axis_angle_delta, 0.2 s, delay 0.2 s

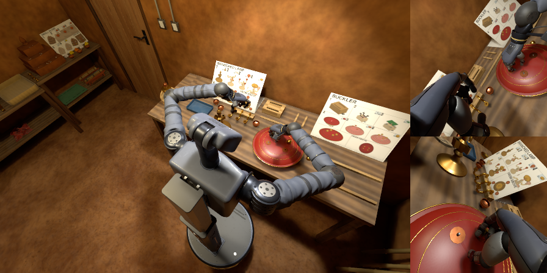R 565 -74 97, -1 0 -100, 45 89 0, 19, tips 15 19 125, 18 62 124, 6 44 74, -10 40 66, -22 39 60. L 488 130 313, 0 0 -100, -89 45 0, 29, tips 16 -17 107, 17 -77 108, 6 -44 74, -10 -40 66, -21 -39 60. Base. Camera -212 -275 1165, 41 44 -80, 60 -79 -12

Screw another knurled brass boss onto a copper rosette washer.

right position: 2.4 -0.2 -0.1; rotation: -0.14 -0.76 -0.64 0.4; gripper: 3.1; thumb: 0.0 0.0 0.0; index: -0.3 2.4 0.2; middle: 0.0 0.0 0.0; ring: 0.0 0.0 0.0; little: 0.0 0.0 0.0
left position: 0.2 0.0 -0.1; rotation: -0.21 0.97 -0.11 0.1; thumb: 0.0 0.1 0.0; index: 0.0 0.0 0.0; middle: 0.0 0.0 0.0; ring: 0.0 0.0 0.0; little: 0.0 0.0 0.0
base: 0.0 0.0 0.1
